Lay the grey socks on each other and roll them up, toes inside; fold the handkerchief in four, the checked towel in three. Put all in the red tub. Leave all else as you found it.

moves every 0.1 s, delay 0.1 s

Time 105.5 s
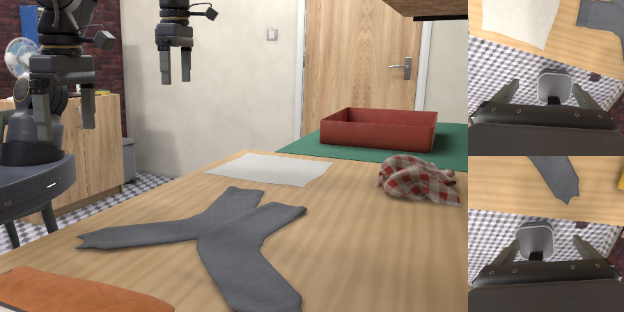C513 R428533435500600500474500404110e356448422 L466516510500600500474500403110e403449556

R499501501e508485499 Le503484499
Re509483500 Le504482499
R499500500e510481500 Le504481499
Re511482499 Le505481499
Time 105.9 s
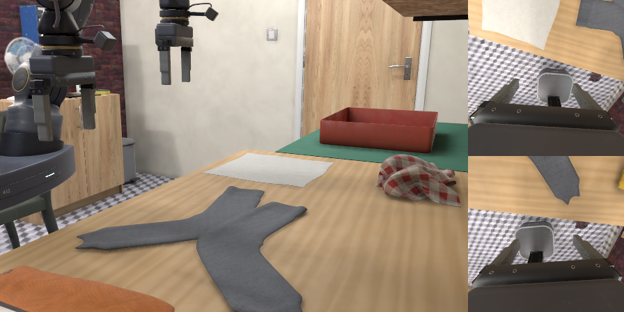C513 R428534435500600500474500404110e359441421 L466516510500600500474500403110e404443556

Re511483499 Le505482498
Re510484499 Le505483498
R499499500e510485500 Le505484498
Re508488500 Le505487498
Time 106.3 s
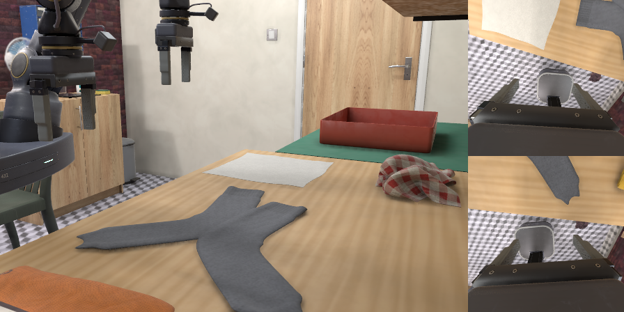C513 R428534435500600500474500404110e363434421 L466516510500600500474500403110e406435555

R499498501e507491500 L499499501e504490499
Re505494499 Le503493499
hold
hold
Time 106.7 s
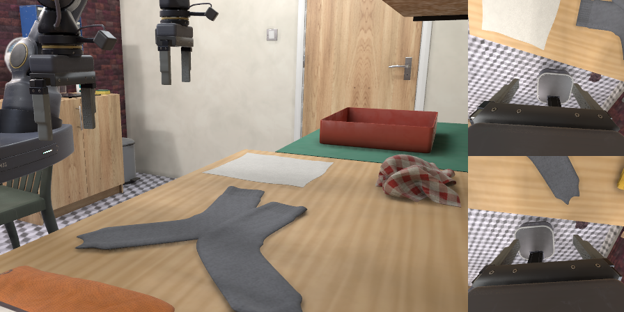C513 R428533435500600500474500404110e366429421 L466516510500600500474500403110e407430555

hold
hold
B501500499
B509498495
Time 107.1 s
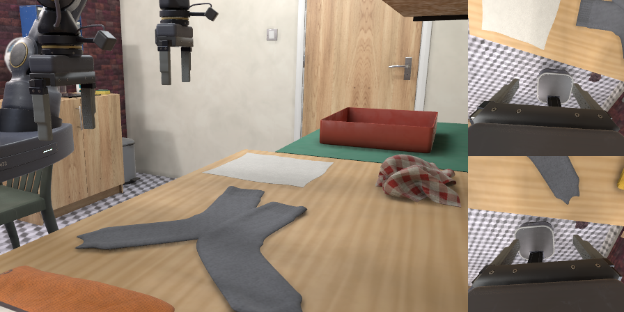C513 R428533435500600500474500404110e366429421 L466516510500600500474500403110e407430555

B522495487
B537492478
B547490471
B555487466
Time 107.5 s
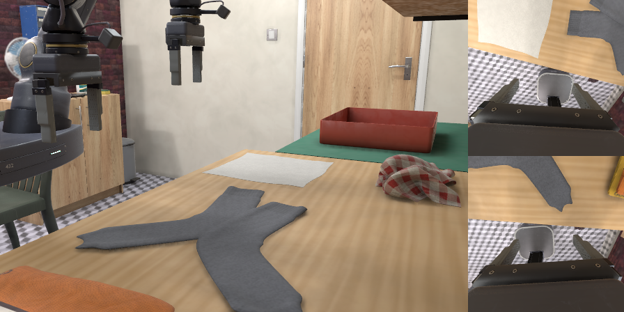C513 R435533426500600500469500405110e371429416 L475516499500600500469500405110e417430548

B560486463
B559486464
B555487466
B545489472
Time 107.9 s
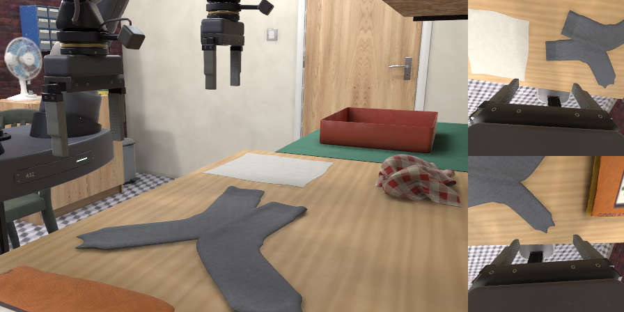C513 R449534404500600500460500409110e383429401 L497517473500600500460500408110e442430528

B534493479
B519496488
hold
hold
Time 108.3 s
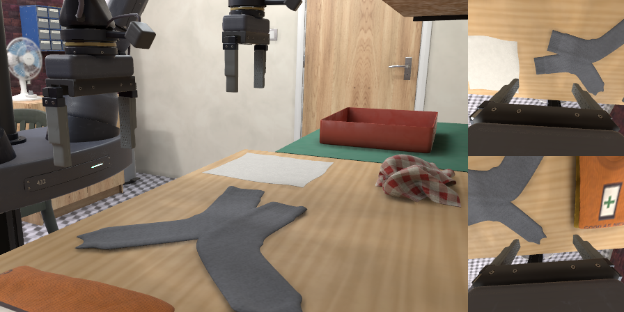C513 R454534392500600500455500411110e389429392 L506516458500600500455500411110e457430515

hold
hold
hold
hold
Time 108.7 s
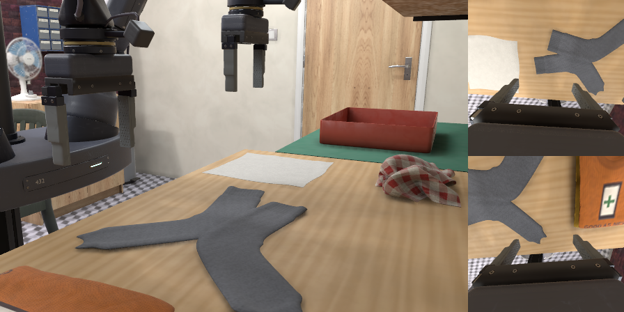C513 R454533393500600500455500411110e390429392 L505516459500600500455500411110e457430514

hold
R522509489501491500492 L509516493500511501492
R546520477501481500460 L520534485499522501460
R560527470502477501460 L528545481499528502460
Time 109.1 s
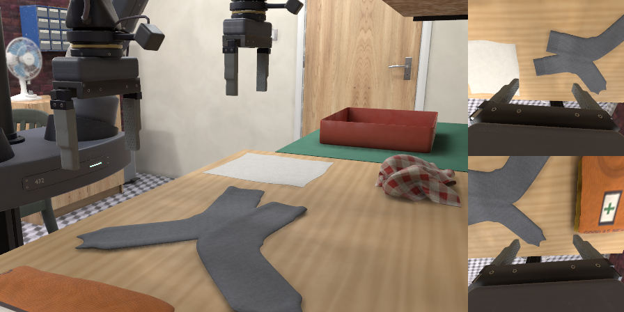C513 R459536390500600501462501407110e393430390 L507520457499600500446500416110e459431513

R558525471502477500460 L526543482499528501460
R556523472502477499460 L524541483499528501460
R556523472501476499461 L524541482498528501460
R556523472501477499500 L525541482498527501467
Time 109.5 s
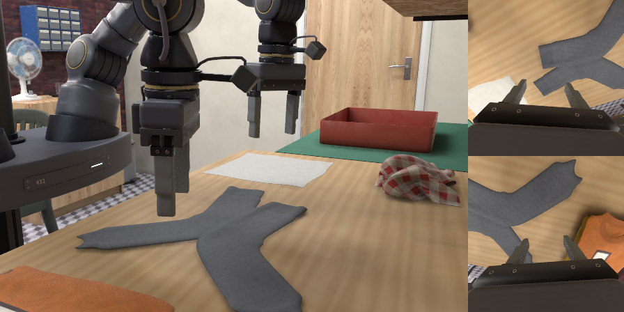C513 R484547377498600504495504400070e414446382 L519539449496600500417497444072e473443503

R553522474501478499500 L523539483498526500500
R547521476501480498500 L520534485498523500500
R542520479501483498500 L518530488499520500500
R528513486501489499500 L512519492499514500500
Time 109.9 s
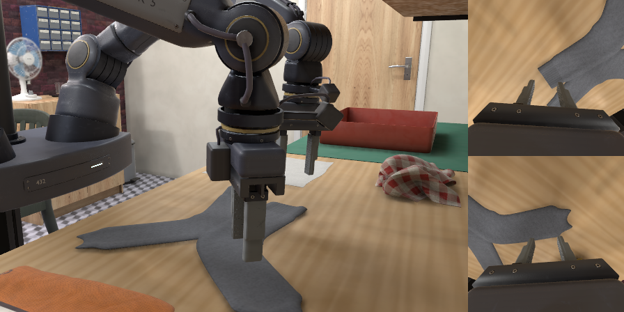C513 R505556366498600505525506403046e432468378 L528555442495600499403494477046e485458496

L504507497
hold
R498498501
hold
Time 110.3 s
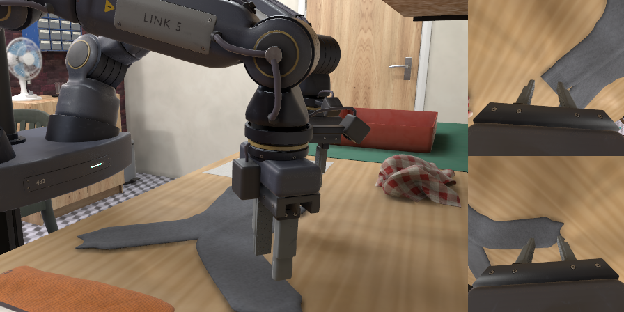C513 R510558363498600506532506405046e438479379 L530559440494600499401494486046e488464494

hold
hold
L499498501
hold
hold
